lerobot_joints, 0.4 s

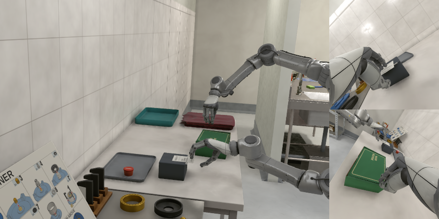R joints 93 68 -131 82 5 36 80, 673 -312 127, 0 11 -99, 46 88 9, 0, tips 18 44 133, 25 55 135, 6 53 134, -11 56 132. L joints 28 29 -40 93 -24 -41 67, 762 154 81, 64 -8 -76, -76 9 -65, 42, tips 14 -22 134, 25 -80 135, 7 -79 136, -11 -80 131. Torso joints 758. Base. Camera 848 1550 626, 5 -97 -23, -100 -6 4
{"right_j1.pos": 93.2, "right_j2.pos": 68.3, "right_j3.pos": -130.7, "right_j4.pos": 82.3, "right_j5.pos": 4.7, "right_j6.pos": 36.0, "right_j7.pos": 80.5, "right_grip.pos": 0, "right_thumb_x.pos": 17.5, "right_thumb_y.pos": 44.0, "right_thumb_z.pos": 133.3, "right_index_x.pos": 25.0, "right_index_y.pos": 55.0, "right_index_z.pos": 135.4, "right_middle_x.pos": 6.1, "right_middle_y.pos": 53.4, "right_middle_z.pos": 134.4, "right_ring_x.pos": -10.9, "right_ring_y.pos": 55.6, "right_ring_z.pos": 131.5, "left_j1.pos": 28.0, "left_j2.pos": 29.0, "left_j3.pos": -40.1, "left_j4.pos": 92.9, "left_j5.pos": -24.4, "left_j6.pos": -41.2, "left_j7.pos": 67.4, "left_grip.pos": 40, "left_thumb_x.pos": 13.8, "left_thumb_y.pos": -21.7, "left_thumb_z.pos": 133.9, "left_index_x.pos": 25.0, "left_index_y.pos": -80.1, "left_index_z.pos": 135.1, "left_middle_x.pos": 6.7, "left_middle_y.pos": -79.0, "left_middle_z.pos": 135.6, "left_ring_x.pos": -11.4, "left_ring_y.pos": -80.2, "left_ring_z.pos": 131.4, "t1.pos": 757.8, "forward.pos": 0.0, "left.pos": 0.0, "turn_left.pos": 0.0}

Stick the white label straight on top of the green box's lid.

{"right_j1.pos": 93.2, "right_j2.pos": 68.4, "right_j3.pos": -130.7, "right_j4.pos": 82.4, "right_j5.pos": 4.6, "right_j6.pos": 35.9, "right_j7.pos": 80.5, "right_grip.pos": 0, "right_thumb_x.pos": 18.0, "right_thumb_y.pos": 45.8, "right_thumb_z.pos": 132.3, "right_index_x.pos": 24.5, "right_index_y.pos": 52.8, "right_index_z.pos": 134.5, "right_middle_x.pos": 6.1, "right_middle_y.pos": 53.5, "right_middle_z.pos": 134.4, "right_ring_x.pos": -10.9, "right_ring_y.pos": 56.1, "right_ring_z.pos": 131.5, "left_j1.pos": 31.1, "left_j2.pos": 26.7, "left_j3.pos": -39.4, "left_j4.pos": 86.6, "left_j5.pos": -24.3, "left_j6.pos": -38.8, "left_j7.pos": 67.4, "left_grip.pos": 29, "left_thumb_x.pos": 14.8, "left_thumb_y.pos": -25.7, "left_thumb_z.pos": 133.9, "left_index_x.pos": 24.9, "left_index_y.pos": -74.0, "left_index_z.pos": 135.1, "left_middle_x.pos": 6.7, "left_middle_y.pos": -71.2, "left_middle_z.pos": 134.6, "left_ring_x.pos": -11.4, "left_ring_y.pos": -72.4, "left_ring_z.pos": 131.4, "t1.pos": 757.8, "forward.pos": 0.0, "left.pos": -0.1, "turn_left.pos": 0.0}
